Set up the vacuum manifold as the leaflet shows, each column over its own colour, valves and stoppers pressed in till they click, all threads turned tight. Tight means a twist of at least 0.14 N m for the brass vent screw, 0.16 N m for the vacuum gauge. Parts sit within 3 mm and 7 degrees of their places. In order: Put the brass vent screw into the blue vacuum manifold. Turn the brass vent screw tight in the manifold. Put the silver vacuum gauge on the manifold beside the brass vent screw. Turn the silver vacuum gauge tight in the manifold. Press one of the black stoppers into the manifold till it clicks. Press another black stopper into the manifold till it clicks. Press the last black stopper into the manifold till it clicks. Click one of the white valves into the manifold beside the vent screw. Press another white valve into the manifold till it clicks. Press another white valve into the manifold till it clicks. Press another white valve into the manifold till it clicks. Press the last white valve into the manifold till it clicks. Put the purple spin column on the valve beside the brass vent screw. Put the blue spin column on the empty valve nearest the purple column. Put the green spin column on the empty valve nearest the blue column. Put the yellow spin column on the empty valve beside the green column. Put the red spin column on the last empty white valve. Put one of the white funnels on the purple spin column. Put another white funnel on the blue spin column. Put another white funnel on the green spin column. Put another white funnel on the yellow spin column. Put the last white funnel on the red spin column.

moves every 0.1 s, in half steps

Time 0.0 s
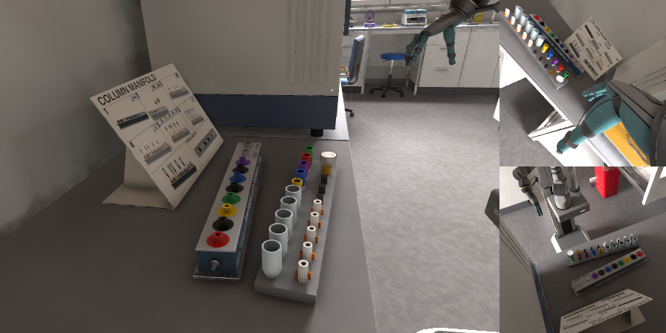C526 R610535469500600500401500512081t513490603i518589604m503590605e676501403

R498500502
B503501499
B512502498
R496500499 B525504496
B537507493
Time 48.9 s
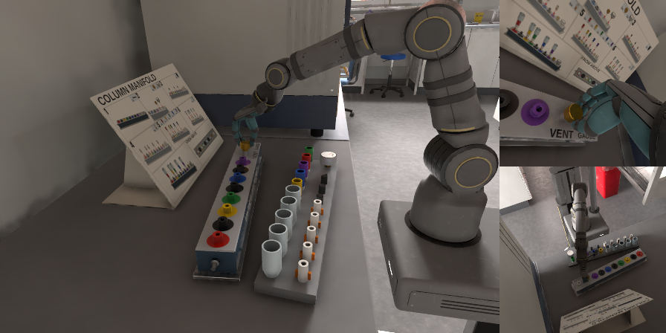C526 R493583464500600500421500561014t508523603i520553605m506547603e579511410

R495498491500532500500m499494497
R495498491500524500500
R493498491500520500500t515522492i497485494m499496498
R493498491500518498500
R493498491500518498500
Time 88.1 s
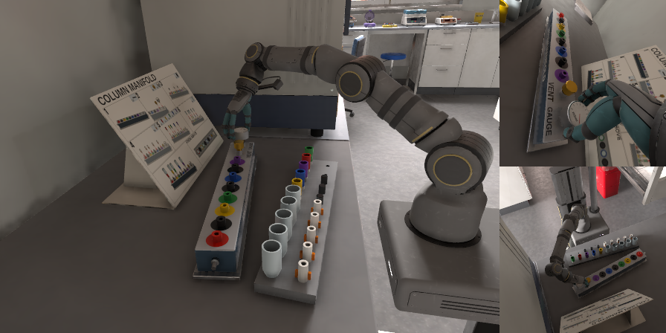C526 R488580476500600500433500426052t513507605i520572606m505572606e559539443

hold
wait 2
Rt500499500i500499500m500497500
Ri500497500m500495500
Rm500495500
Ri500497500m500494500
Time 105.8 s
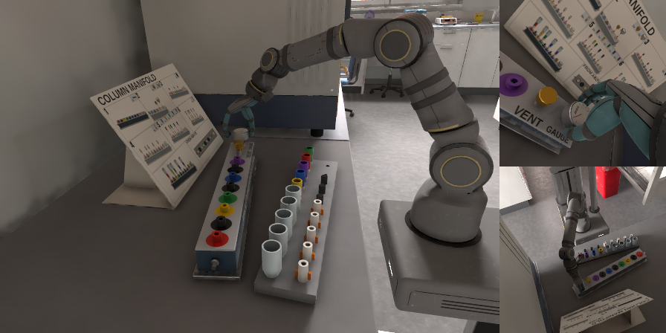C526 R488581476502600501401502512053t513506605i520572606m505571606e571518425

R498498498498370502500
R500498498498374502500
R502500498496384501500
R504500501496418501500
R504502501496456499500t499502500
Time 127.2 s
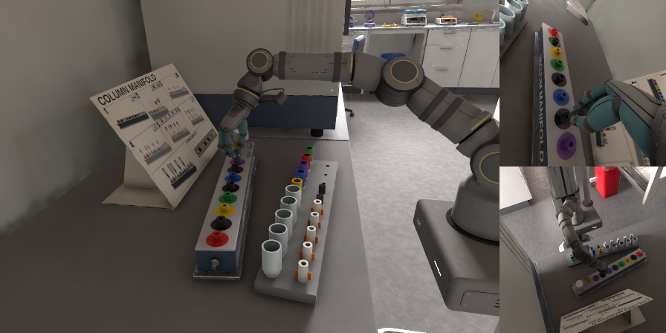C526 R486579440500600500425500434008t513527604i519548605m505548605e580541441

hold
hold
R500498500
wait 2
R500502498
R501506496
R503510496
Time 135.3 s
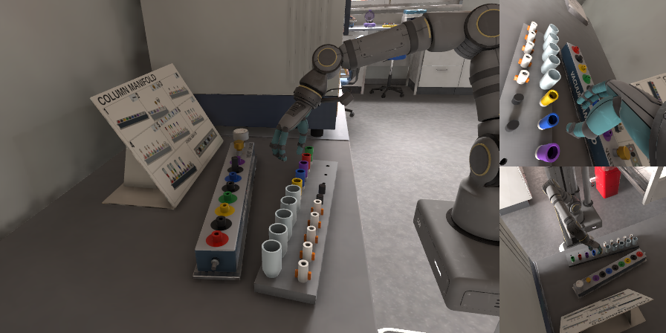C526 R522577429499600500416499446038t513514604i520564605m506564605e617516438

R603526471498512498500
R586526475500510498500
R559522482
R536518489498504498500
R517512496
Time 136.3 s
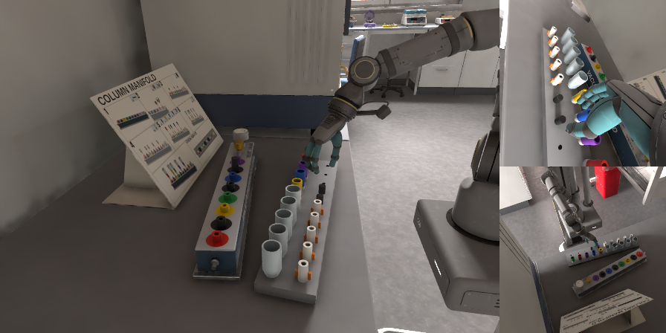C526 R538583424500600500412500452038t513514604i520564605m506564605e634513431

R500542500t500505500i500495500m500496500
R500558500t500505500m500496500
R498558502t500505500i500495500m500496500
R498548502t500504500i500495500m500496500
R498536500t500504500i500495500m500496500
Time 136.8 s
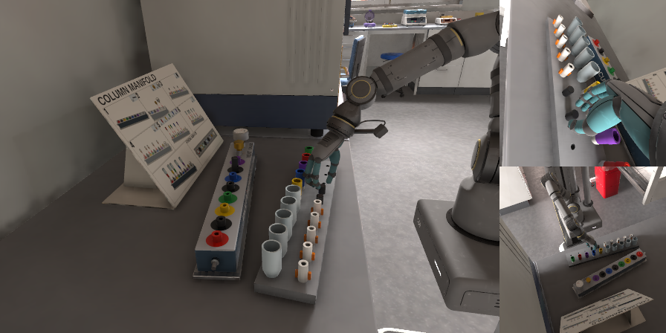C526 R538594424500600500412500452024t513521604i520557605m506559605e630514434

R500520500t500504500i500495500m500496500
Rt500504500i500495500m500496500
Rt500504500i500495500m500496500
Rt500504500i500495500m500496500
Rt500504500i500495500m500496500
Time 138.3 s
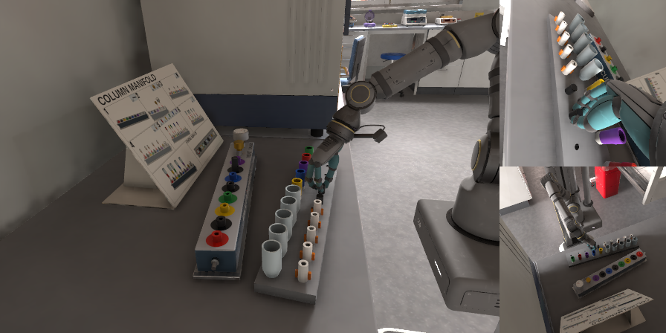C526 R537596424500600500412500452008t512528604i520548606m505549605e629514435

Rt503516495i498489496
R500494502t503517494m500494497
R500480502
R496454501t503514495i497490496m500495498
R490428499500498500500t503512497i497491497m500496499
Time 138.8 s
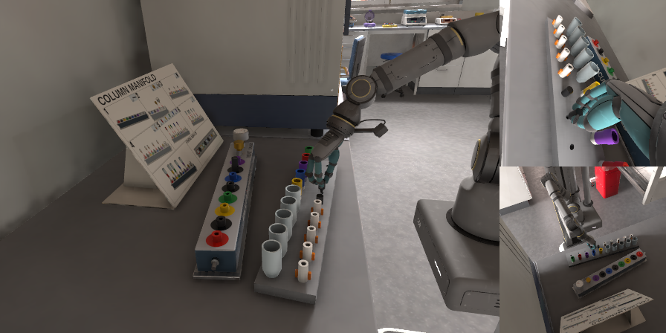C526 R537591424500600500412500452007t512528604i521548606m505549605e630514434

R472412496500496500500
R444406493500492500500
R417418489500490500500t503512496
R397438484500488500500i498490496e408504508
R385460483500486500500t504514495m500496498e394524536
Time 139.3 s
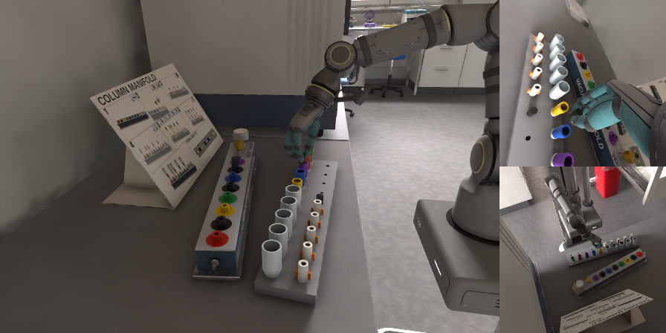C526 R523574422500600500416500446008t512528605i521548606m505549605e622512431

R375480483500486500500t504515494i497489495m500495497
R369498482500486500500t504517494i496488495m500494497
R367514480500486500500
R373524481500486502500m500495498
R387530483500486502500
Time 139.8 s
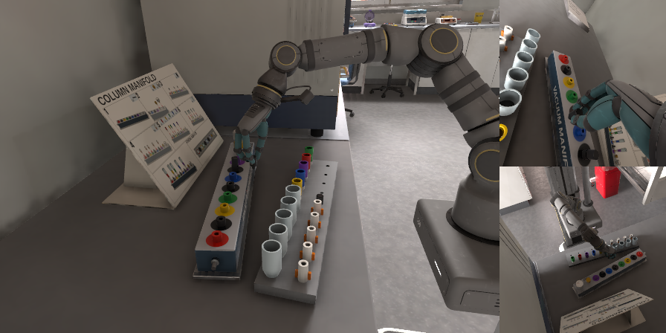C526 R495574418501600500422500437008t512528604i520548606m505549605e594525439

R411532486500490502500
R439532490502494502500
R466524495502496502500
R484514498t504515495i498488495
Rt504511497i498490496m500497499
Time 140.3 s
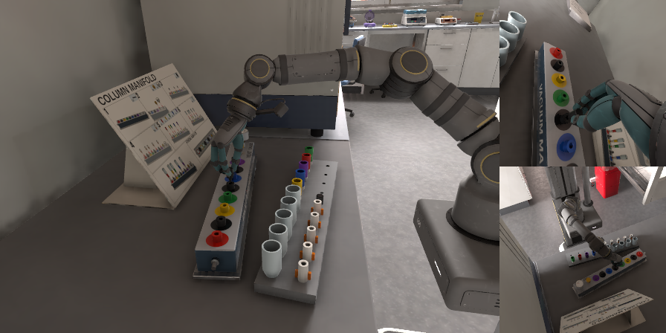C526 R484579417500600500425500434008t512528604i521548606m505549605e580535437

hold
Ri497490496
Rt503512496
hold
hold
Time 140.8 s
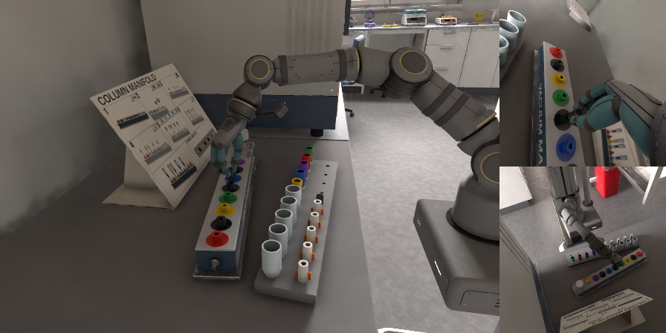C526 R484579417500600500425500434008t513527605i520548606m505548605e580535437

R502496502
hold
Rt503514496i498489496
hold
hold
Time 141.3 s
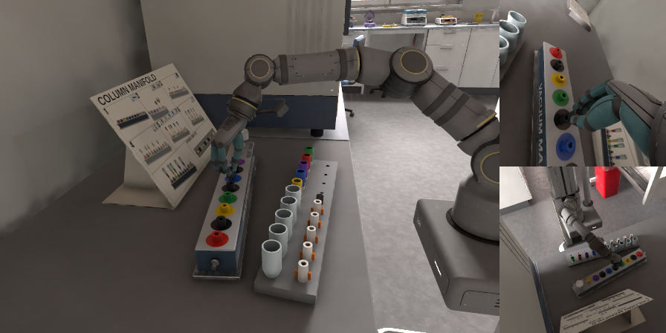C526 R485579417500600500425500434008t513528605i521548606m505549605e580535437

R500502498
R500506498498500500500
R500512498
R500516500
R500518500
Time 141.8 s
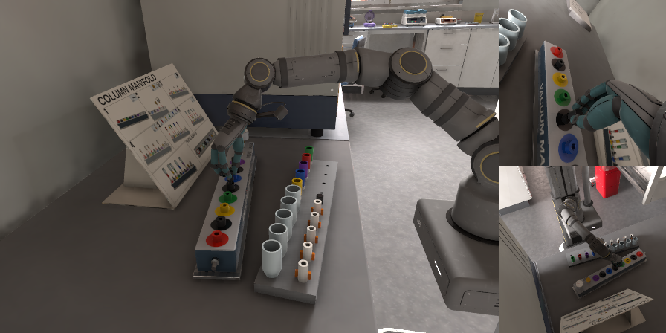C526 R485580416500600500425500434008t513528605i521548606m505549605e580536437

R500520500
R500516500
R500512500
R500506500t504515495i496488495
R500502500t504517494i496487494m500496498
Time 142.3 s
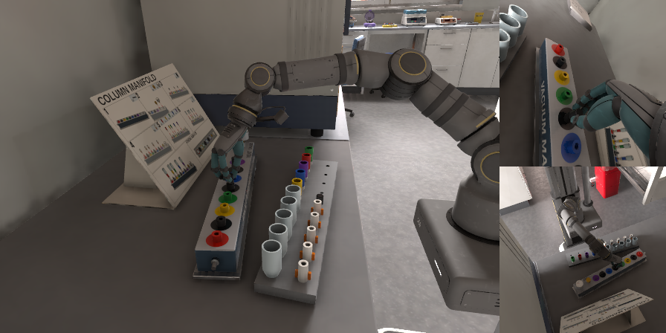C526 R484583416500600499425499434008t512528605i521547606m505549605e580536438

hold
hold
R500500500t505517494
hold
hold
hold
R500500500
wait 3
Rt505516495i497488495
Rt502508498i498494498m500498500
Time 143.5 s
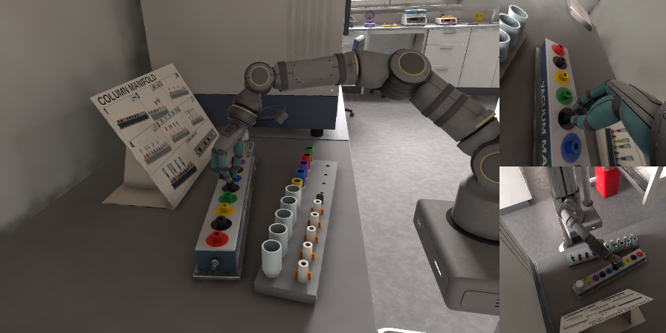C526 R484582416500600500425500434008t512528605i521547606m506549605e580536438

R500502500t500499500i499500500m500501500
Ri500501500
R500500500t500499500i500502500m500502500
R500486500t500499500i500502500m500502500
R500474500t500497500i500503500m500504500
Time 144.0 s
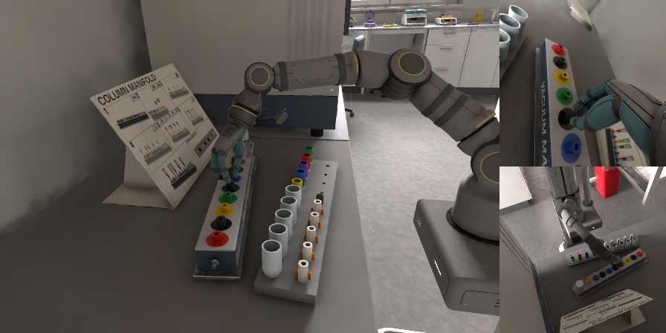C526 R484582416500600499425500434012t512525605i521550606m506551605e580536438

R500470502t501495499i500507499m500505500
R500476502t501497499
Rt501499500i500504500
Rt500501500
hold
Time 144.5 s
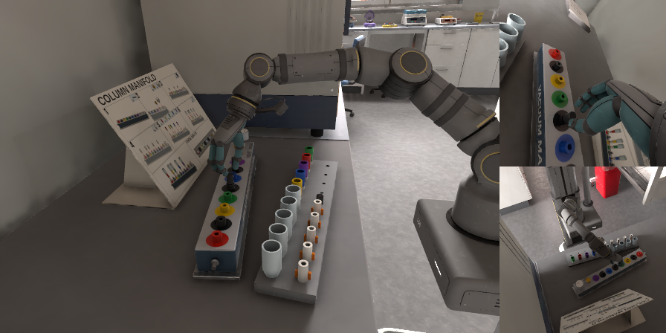C526 R484578416500600499425500434021t513522604i521556605m506556605e580536437

Ri499500500
hold
Rt500503500i500496500m500498500
Rt500505500i500494500m500495500
hold
R502498502t500504500i500494500m500495500
Rt500504500i500494500m500495500
Rt500504500i500494500m500495500
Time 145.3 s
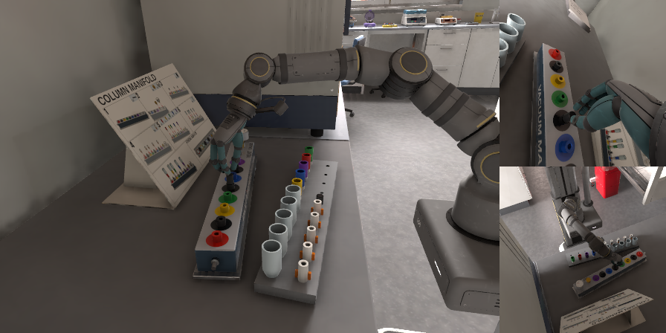C526 R485578417500600499425500434008t513528604i520548606m506549605e580536437

R500500500t500504500i500494499m500495500
R500506500t500504500m500495500
R500512500t500504500m500495500
R500514502t500504500
R500514502t500501499m500499499
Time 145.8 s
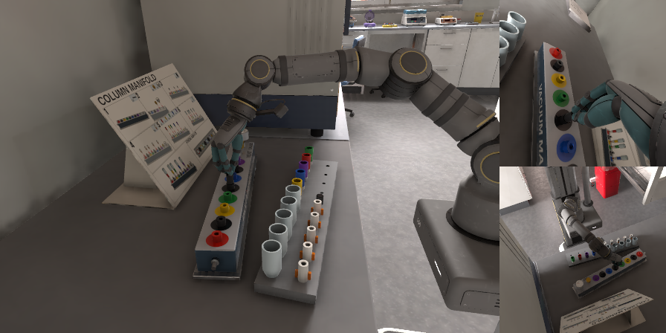C526 R484579417500600499425500434000t513533605i520542605m506543605e580536437

R500516502t500505498i499497499m500498499
R500522500502500498500t500506498
R500526502
R500530502
hold
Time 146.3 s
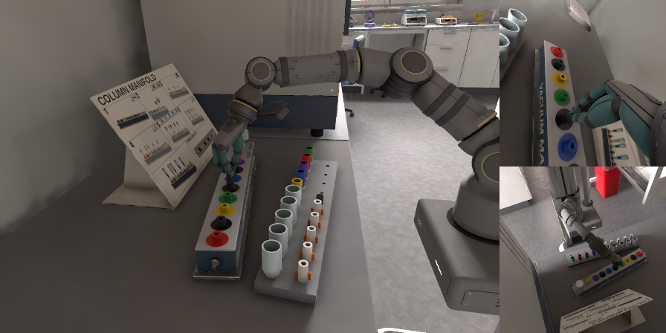C526 R485580417499600500425500434000t512533604i520542605m505540603e580536438

R498524502
R497504504
R497486504
R499482504
R500484502
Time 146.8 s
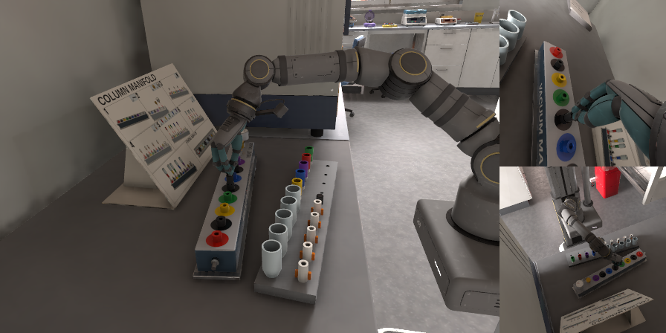C526 R484579417500600501425501434000t513535604i520542605m506541605e580536437

Rm499498499
hold
hold
R508490501500502500500
R522480501t500498500i500504501m501504501
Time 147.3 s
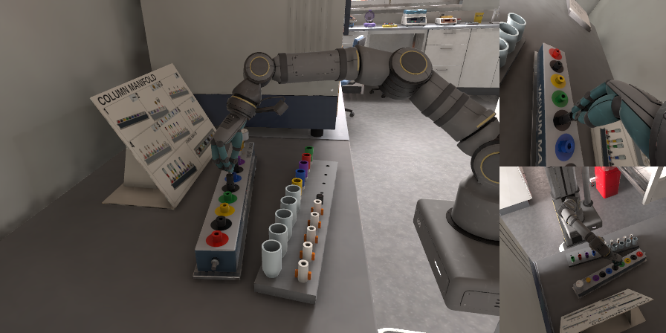C526 R485578417500600500425501434000t513535604i520542605m505541605e580535437

R551476499500506500500t500487500i502513501m501515501
R579482496498510500500t500481501i501519501m500521501
R604492492498514500500t500482500i500519500m500519500e613420503
R616500491500514500500
R620508492500516500500
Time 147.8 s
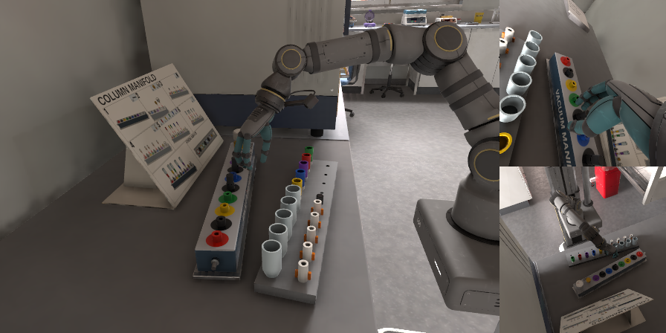C526 R501574415499600500420500440034t513516605i521562606m506563605e599522438

R622514492500516498500
R620518492498516498500
R614524491500514498500
R600528493500512498500
R579528495500508498500
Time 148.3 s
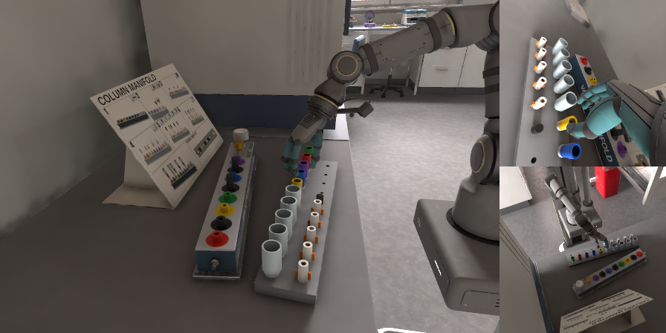C526 R525578414499600500414500449038t513514604i520564606m506565605e624512430

R553524497498506498500
R531520498
R512514500
R504506501500500500500
hold
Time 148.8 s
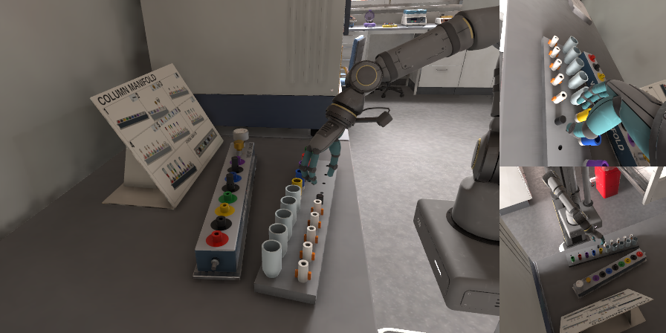C526 R534583413500600500412500452038t513514604i520564606m506565605e630512430

hold
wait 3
R498502502
hold
hold
hold
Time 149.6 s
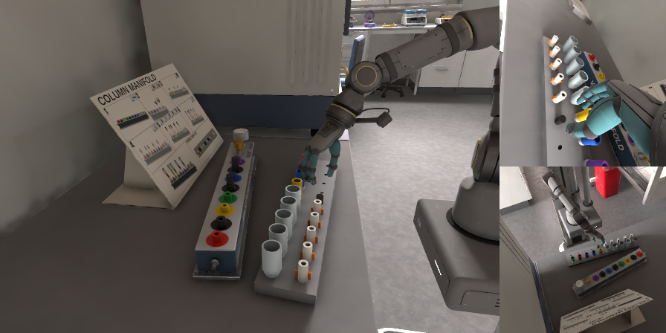C526 R534583413500600500412500452038t513514604i520564606m506565605e630512430

R500520500t500503500i500496500m500497500
R500540500t500505500i500494500m500495500
R500556500m500495500
R500558500t500504500i500494500m500495500
R500550500t500504500i500494500m500495500
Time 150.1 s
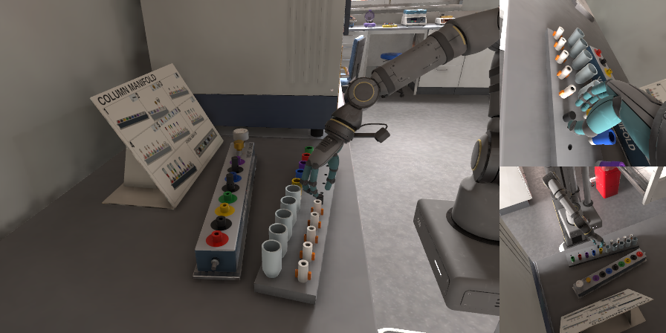C526 R534592413500600500412500452026t513519604i520557606m506559605e627513431

R498536502i500494500m500495500
R498520502t500503500i500494500m500495500
Rt500504500i500494500m500495500
Rt500504500i500494500m500495500
Rt500504500i499493500m500495500
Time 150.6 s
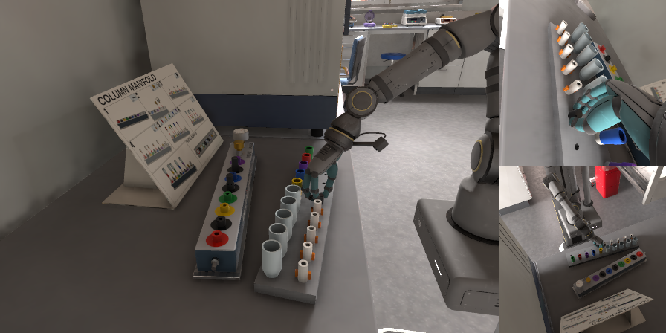C526 R534596413500600500412500452013t513524604i521549606m506551605e625513432

Rt500504500i499493500m500495500
Rt500499500i499498499m500494500
Ri499499499m500494500
R500498502t500505499i499492498m500498499
R502486502t501514496i499491497m499497497
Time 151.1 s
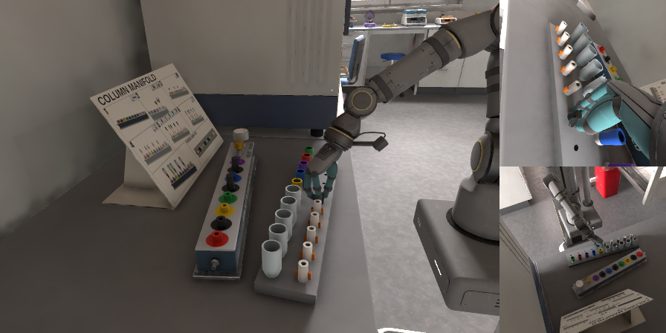C526 R534595413500600500412500452010t513523605i520546607m506546606e625513432

R500470502t502520494i498490496m499495496
R496444499i497490496m499494496
R489424494500498500500t503515495m500495497
R470408484500496500500t503512497i497491497m500496498
R449404471500494500500
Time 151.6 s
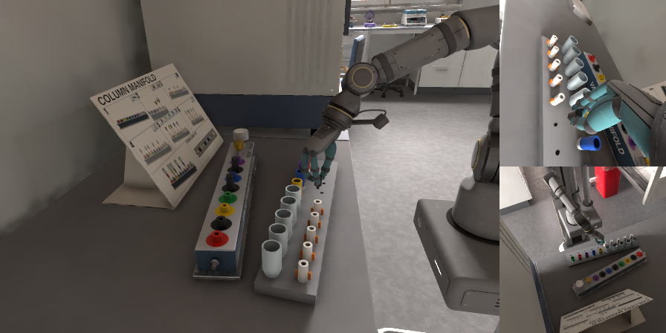C526 R532583412500600500413500451008t511526604i521546607m505547605e628512430

R427420458498492498500
R414438450498490500500e422492467
R408458447500488500500t503513496i497490496e412508494
R408474447500488502500t504515496i497489496m500495498e409522520
R406490445500488500500t504516494i497488495m500494497
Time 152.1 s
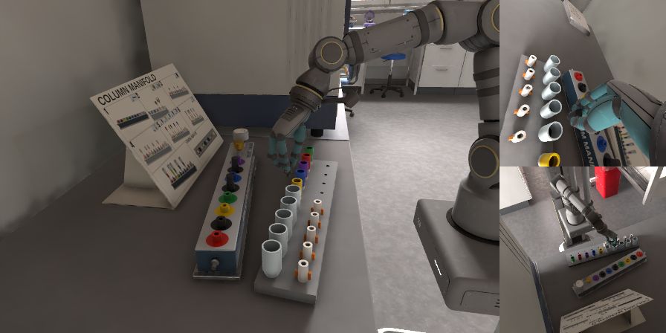C526 R513570401500600500417500444008t512526604i521546607m505547605e612512426

R399504442500488500500t504517494
R393514437500488502500i496488495m499493497
R392526435500486502500
R397532438500488502500e380580490
R410536446502490500500e395584488
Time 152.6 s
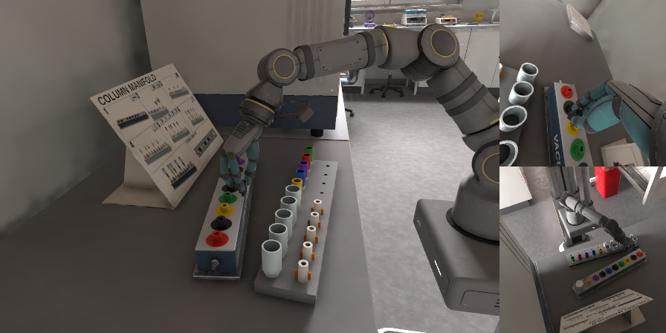C526 R490573388501600500423501436007t512527604i521546606m505546605e586524428

R429536458500492502500
R453532474500494502500
R474524484
R489514494t505512497i497489496m500496498
Rt505511497
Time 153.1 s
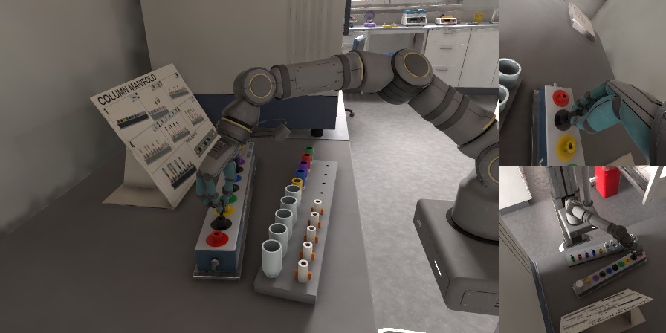C526 R482579383500600500425500434007t512526604i522546607m505546605e574535425

hold
hold
hold
hold
R502496502
hold
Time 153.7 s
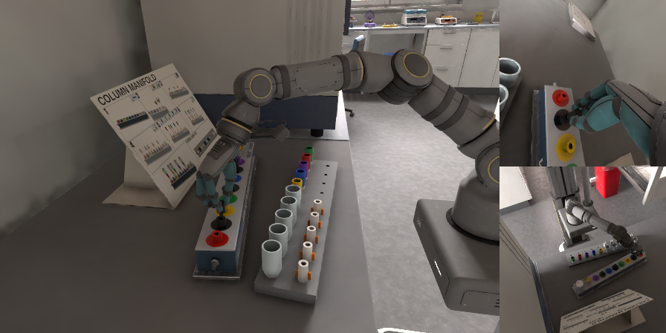C526 R482579383500600500425500434007t513526604i522546607m505546605e574535425

hold
hold
R498502500
Rt503513496m500498499
R496504499502500500500
R498506500
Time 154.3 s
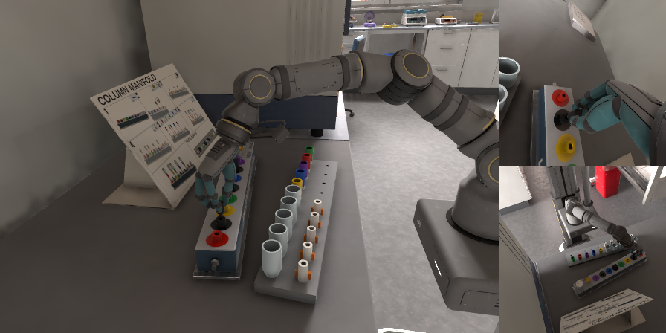C526 R481579383500600501425500434007t513526604i522546607m505546605e574535425

R498510500t503512496i495488495
R500514500
R500516500
R500518500
R502516500i498488496
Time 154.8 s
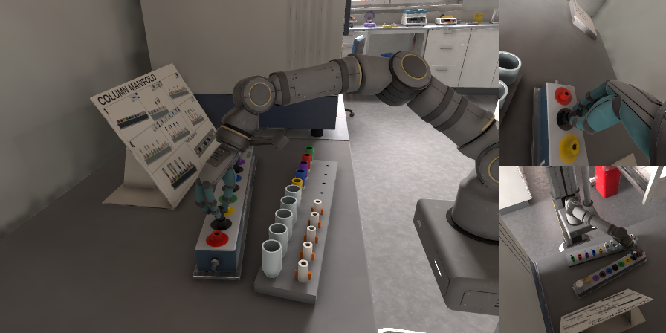C526 R481583383500600501425501434008t513526604i520546607m505546605e574536425

R502510502
R500504502t503514496
R500500502t503515496i497487495m500496499
Rt503516495i496486494m500496498
Rt503517494
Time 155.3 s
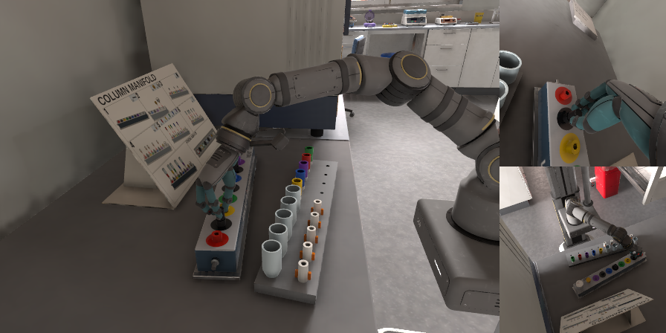C526 R481583383500600501425500434007t513526604i522545606m505546605e574536426

Ri495486494m500496498
hold
hold
Rt502509498i497493498m500498499
Rt501500500i499500500m499500500
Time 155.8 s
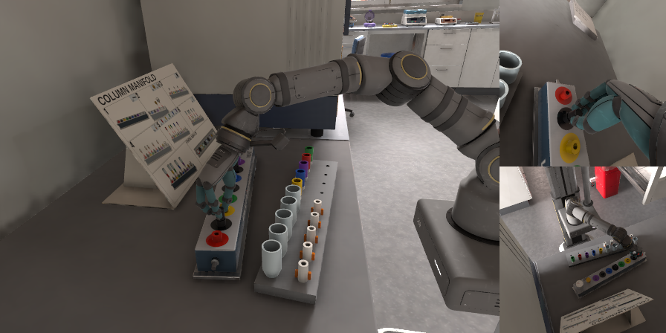C526 R481583383500600501425500434008t512526604i522546607m505547605e574536426

Rt500499500i500501500m500501500
R500498500t500498500i500501500m500502500
R500486500t500499500i501505501m500503500
R500472502498500500500t500498500i500504500m500503500
R502468502t501495500i500511498m500507500
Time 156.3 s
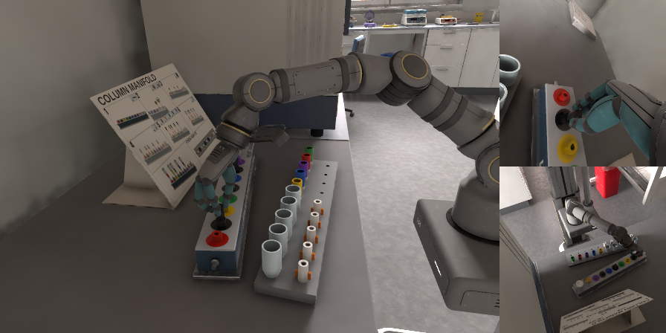C526 R481580383500600500425500434013t512523604i521548607m505550605e574535425

R504476503i499513499
R504486503t501498500i499510499
Rt500502500i499503499
Rt500504500i500498499
Rt500503500i500497499
hold
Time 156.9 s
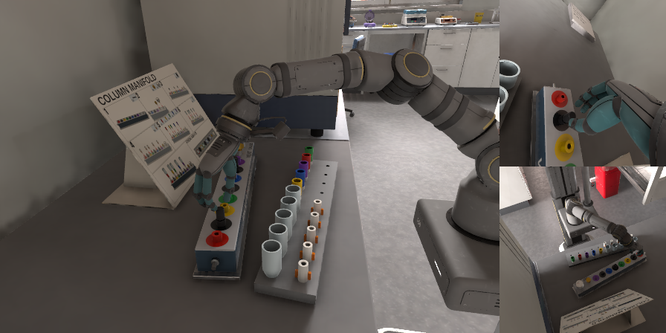C526 R482578383500600500425500434020t513523604i520556605m505555605e574535425

Rt500503500i500497500m500498500
Rt500505500i500496500m500496500
Ri500496500
Rt500505500i500495500m500496500
Rt500504500i500495500m500496500
Rt500504500i500495500m500496500
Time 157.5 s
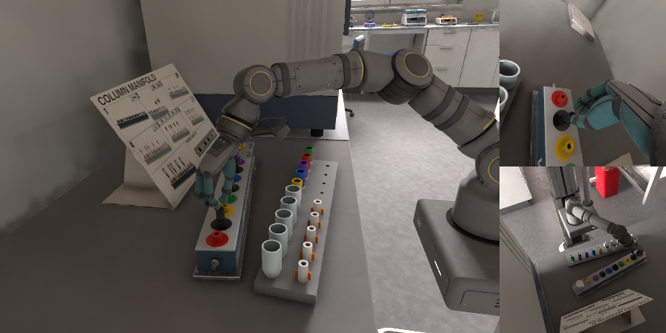C526 R482578383500600500425500434009t513529605i520550605m505550605e574535425

Rt500504500i500495500m500496500
R500504502t500505500i500495500m500496500
R500510502t500505500i500495500m500496500
R500516502t499505500m500495500
R502516502t500503499i499498499m500499499
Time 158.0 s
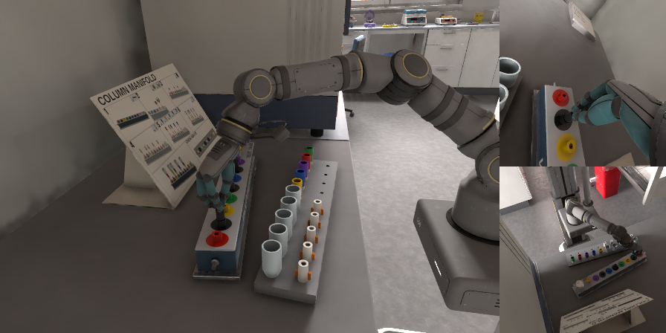C526 R482579383500600500425500434000t513534605i521543606m505543605e574535426

R502516502t500506498i499496499m500498499
R500520500
R498524500
R498528500
R498528502
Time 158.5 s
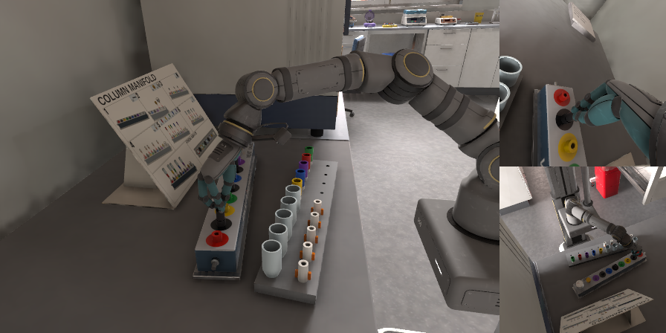C526 R482580383499600500425499434000t512535605i520542605m505542603e574535426

R498524502
R498506502
R498486502
R498482502
hold
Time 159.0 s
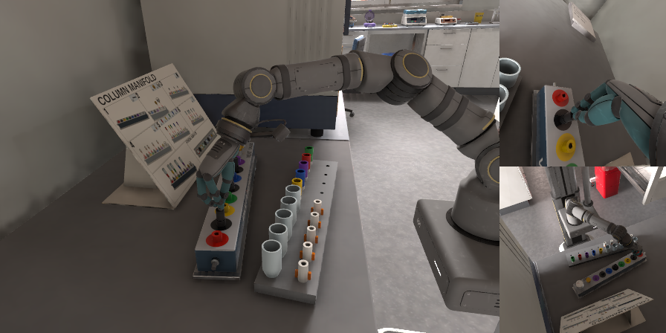C526 R482578383500600500425500434000t512536604i520541605m505543605e574535426

Rt501505498m500498499
hold
hold
R509490505500502500500m500498500
R523480509500504500500t500499500i500503500m500504501
R552476521500510500500t500487501i501514501m500514501
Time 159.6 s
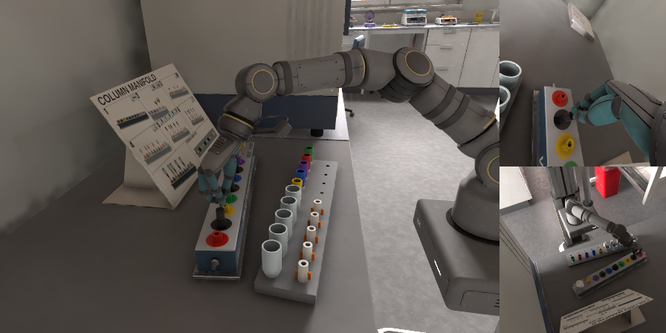C526 R483576384500600500424500435000t512536604i520542605m505543605e576533426

R579482531500514500500t500480500i500521500m500520500
R602492540500518500500t500481500i500520499m500518500
R613500545500520500500i499513499
R617508546500520498500m500504500
R617512546500520498500
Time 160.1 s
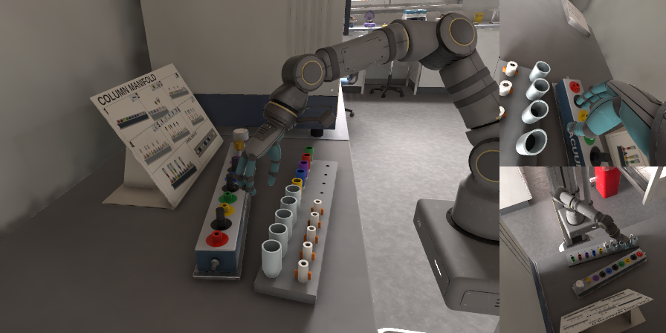C526 R504574392499600500416499445036t512516604i520564605m505564605e599518432

R615518546498520498500
R611524543498520498500
R598528539500518498500
R581528531500516498500
R554524521
